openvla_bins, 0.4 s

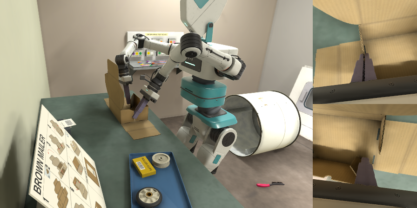R -170 -12 1407, 13 95 29, -41 -21 89, 0. L -116 63 1225, -55 83 7, -42 -35 84, 2. Base. Camera 554, 4 -93 -37

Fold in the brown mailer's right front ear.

148 135 123 140 129 127 0 128 128 128 128 128 128 0 128 128 128
